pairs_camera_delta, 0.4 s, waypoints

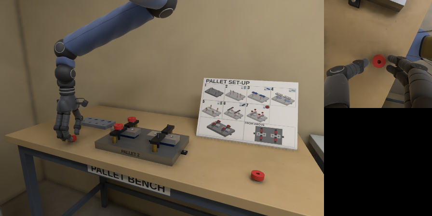R -399 114 875, -2 97 26, -17 25 -95, 48, tips 0 -36 176, 15 35 178, -15 35 178. Base. Camera 1239, 1 -97 -26

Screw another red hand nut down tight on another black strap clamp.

position x=+0 y=+8 z=+3 rotation rx=+0.2 ry=+0.0 rz=+0.1 grip=-19 thumb thumb_x=+0 thumb_y=+13 thumb_z=-1 index index_x=+0 index_y=-11 index_z=-1 middle middle_x=+0 middle_y=-12 middle_z=-1 | base forward=+0 left=+0 turn_left=+0.0
